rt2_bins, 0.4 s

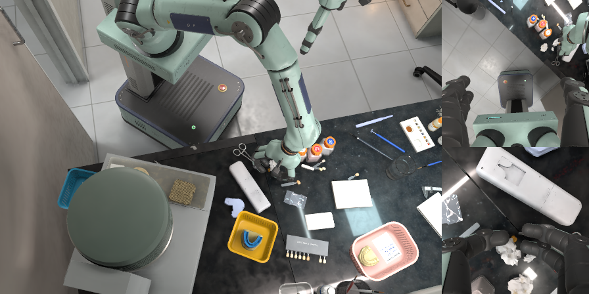R 609 -313 15, -12 -21 -97, -99 0 12, 18, tips 0 -21 159, 15 20 161, -15 19 160. L 532 -24 434, 0 0 -100, 0 -100 0, 152, tips 0 92 177, 15 -91 178, -15 -91 178. Camera 638 -773 1271, -16 33 -93, 84 53 5

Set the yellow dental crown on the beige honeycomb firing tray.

0 128 128 122 128 128 128 224 128 128 128 128 128 128 128 128 128 128 128 128 128 128 128 0 128 128 128 128 128 128 128 128 128
